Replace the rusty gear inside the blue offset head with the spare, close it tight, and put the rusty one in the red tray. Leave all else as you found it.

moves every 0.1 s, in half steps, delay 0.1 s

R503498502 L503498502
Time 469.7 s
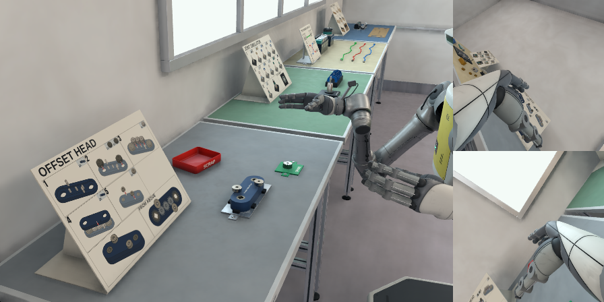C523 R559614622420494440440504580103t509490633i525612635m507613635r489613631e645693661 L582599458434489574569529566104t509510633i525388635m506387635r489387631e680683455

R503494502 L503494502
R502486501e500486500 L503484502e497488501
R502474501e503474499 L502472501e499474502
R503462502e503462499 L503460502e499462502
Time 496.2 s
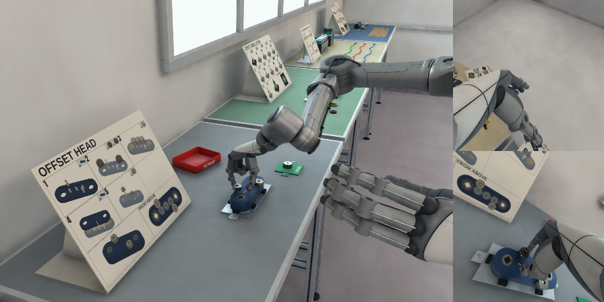C523 R511649539497600501416497554019t515528634i515579636m507547580r489543571e586583596 L542559367438489578573529562104t509510633i525388635m506387635r489387631e640643358

R465498516500496500500t500499500i501493499
R487498544
R517498550499498502500i500499500
R536498526500496500500e521494531
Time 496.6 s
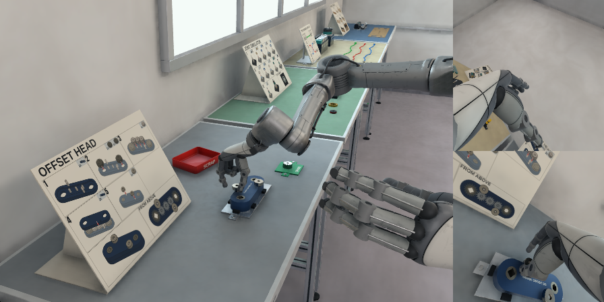C523 R506649540498600501415498552022t514522635i517574635m507547580r489543571e587583596 L542559366438489578573529562104t509510633i525388635m506387635r489387631e640643358

R540498489t501506499e505496508
R518498459500498500500e486502480
R490498452500498500500t500501500e477506465
R470500477e479502469
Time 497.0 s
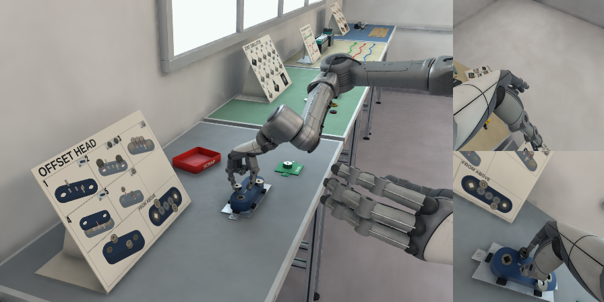C523 R511649538497600501414497551019t515528634i515579636m507547580r489543571e585583594 L542559366438489578573529562104t509510633i525388635m506387635r489387631e640643358

R464498513500496500500i501493499
R486496543i500498500
R514498550
R535498528500498500500
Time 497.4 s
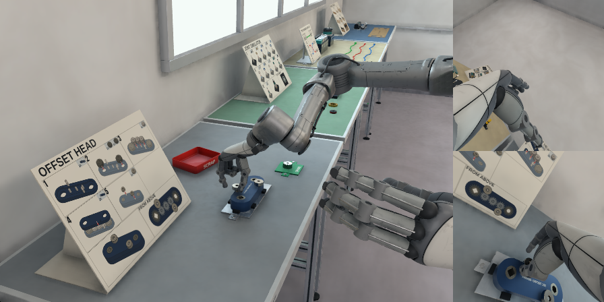C523 R505649539498600501413498549020t514524635i516573635m507547580r489543571e585582594 L542560366438489578573529562104t509510633i525388635m506387635r489387631e640643358

R540498489t501506499
R519500460500498500500e487498483
R493500454500498500500t500501500
R471498478500496500500
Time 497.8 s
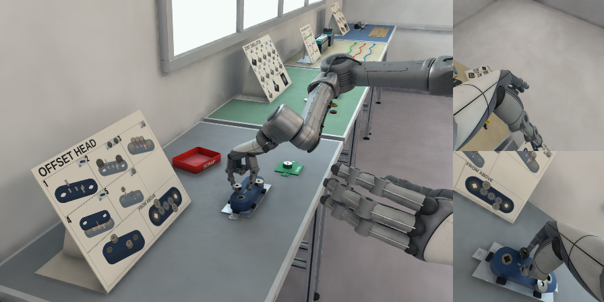C523 R511649539498600501412497548019t515528634i515579636m507547580r489543571e587582597 L542559366438489578573529562104t509510633i525388635m506387635r489387631e640643358

R466498514t500499500i501493499
R485498545500498500500i500498499
R509498550
R515498521t501504500i500501500
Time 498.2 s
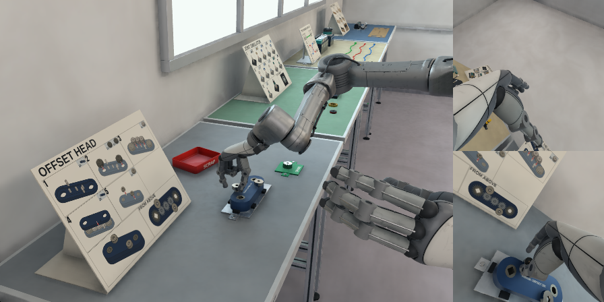C523 R505649539498600501411498546020t514523634i516573635m507547580r489543571e586582595 L542559366438489578573529562104t509510633i525388635m506387635r489387631e640643358

R512500484t501507499
R507500476t501505500
R503498490
Rt500501500
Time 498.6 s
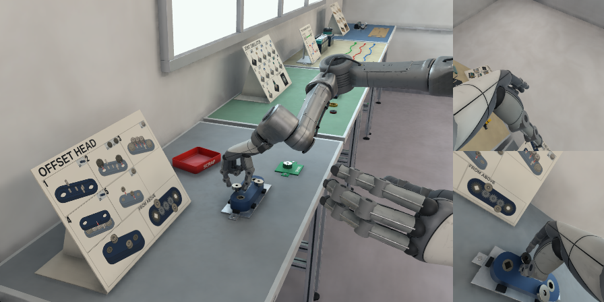C523 R508649539498600501411497546016t515528634i517574635m507547580r489543571e587583596 L542560366438489578573529562104t509510633i525388635m506387635r489387631e640643358

Rt500499500
R503498502
hold
Rt501504500i500497500
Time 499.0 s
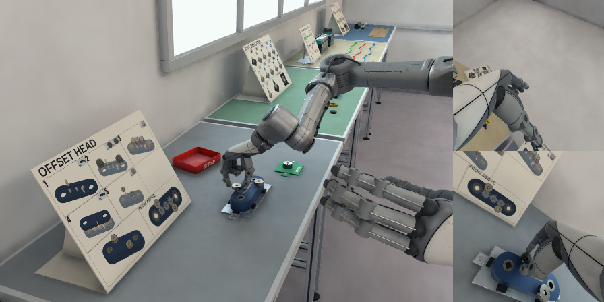C523 R508649539498600501411497546016t515528634i517574635m507547580r489543571e587583596 L542559366438489578573529562104t509510633i525388635m506387635r489387631e640643358

Rt501505500i500496500
Rt501505500
Rt500499500i500496500
Rt500503499i500497499
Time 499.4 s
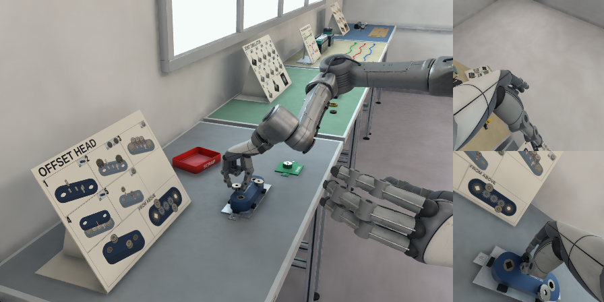C523 R508649539498600501411497546012t515530635i517571635m507547580r489543571e587583596 L542559366438489578573529562104t509510633i525388635m506387635r489387631e640643358

Rt501509498i501492498m500500498r500501498
Rt502516496i502488497m500500496r500500497
Rt501515496i501488497r500500497
Rt501515496i501487496m500500497r500500497
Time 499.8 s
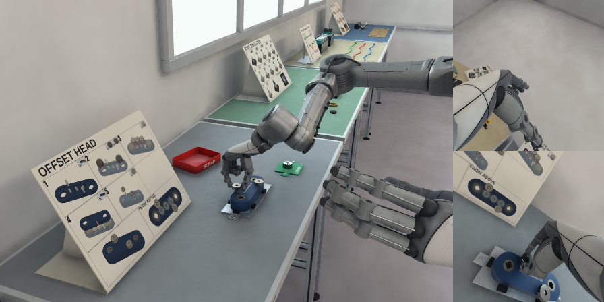C523 R508649539498600501411498546011t515532634i517570635m507548577r489544569e587583596 L542559366438489578573529562104t509510633i525388635m506387635r489387631e640643358

R502494501t501515496m500500497r500500497
R502492501t501512497i502489497m500500497r500500497e498490499
R502490501t500508498i501494498m500500497r500501497
R503488502t500507498i501495499m500500497r500501497
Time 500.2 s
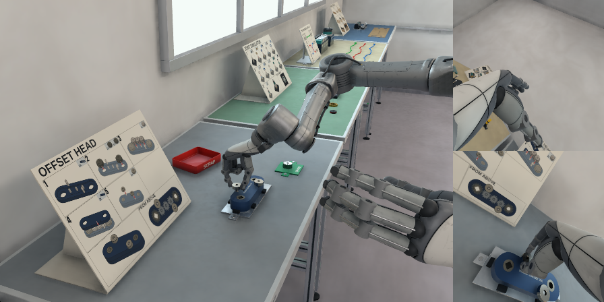C523 R508649539498600501411497546010t515532634i516569635m507548574r489544566e587582596 L542559366438489578573529562104t509510633i525388635m506387635r489387631e640643358

R503488502t500507499m500500497
R503490502t500507499r500501498
R502494501t500506499
R502496501
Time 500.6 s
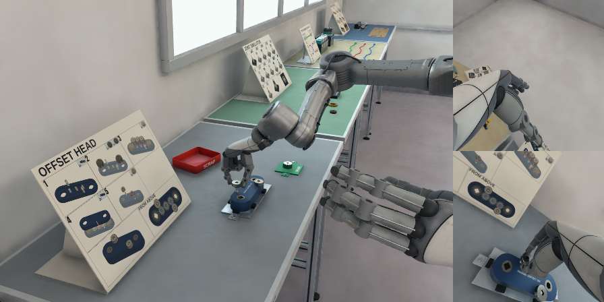C523 R508647539498600501411497546011t515532634i517571635m507548570r489545563e587580597 L542559366438489578573529562104t509510633i525388635m506387635r489387631e640643358

hold
Rt500506498
R516498496500502500500
R540498484500508500500t500507498
R564496471500514500500t500507498e499508497
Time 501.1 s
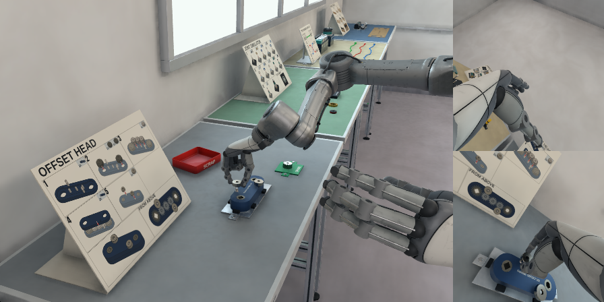C523 R509647539498600501412498547011t515531634i517571635m507548570r489545562e587580597 L542559366438489578573529562104t509510633i525388635m506387635r489387631e640643358

R586496463500518500500t500507498i501493498e493506489
R591504462500520500500t500509498i501491498e492514486
R584516462501520498500t500510498i501490498m499501499r500501499e489526479
R562532472501514498500t500512497i501489497m500501498e490532478
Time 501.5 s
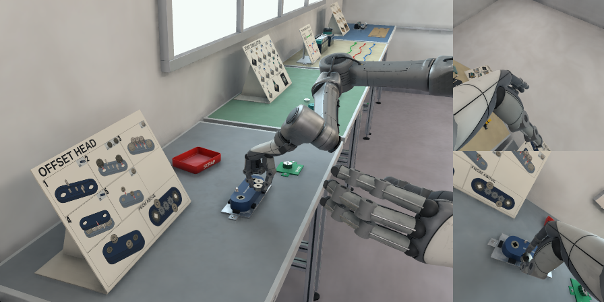C523 R527647530497600501419497559011t515532634i517570635m507548570r489545562e586584595 L542559366438489578573529562104t509510633i525388635m506387635r489387631e640643358

R532550486t501513496i502487496r500501499e496536484
R511552497t500511497i502489497r500500499e501534491
R503542502t500507498i501494498e501526494
R503524502t500506499
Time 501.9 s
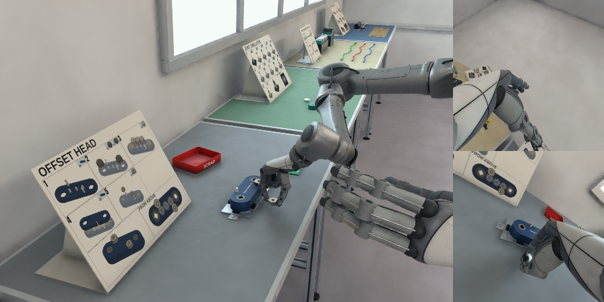C523 R533657528498600502422497562011t515532634i517569635m507549568r489546561e586591593 L542559366438489578573529562104t509510633i525388635m506387635r489387631e640643358

R503508499t499506499m500500501r500500501
Rt500506499i501494499
Rt500507498m499499502
Rt500507498r500499501
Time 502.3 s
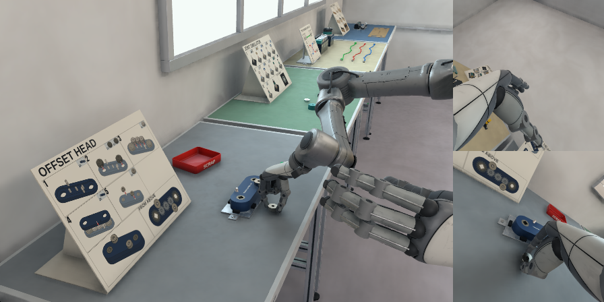C523 R533659527498600502422497562012t515531634i517570635m507548569r489546561e586592592 L542559366438489578573529562104t509510633i525388635m506387635r489387631e640643358

Rt500503499i500497499m500500501
R503498502500502500500t500499500i500499499m501501499r500500499
Ri500500499r500501499
R502498501500502500500t500499500i500501500
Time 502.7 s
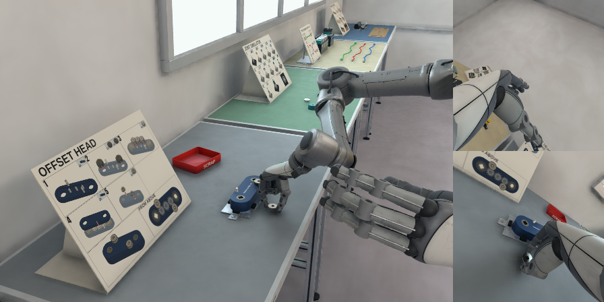C523 R533659528498600502422497563013t515530634i517571635m507548570r489546561e586592592 L542559366438489578573529562104t509510633i525388635m506387635r489387631e640643358

Rt500499500
Rt500498500i500501500
R503484502500506500500t499496500i500503500
R503458502500514500500m500499503r500499503
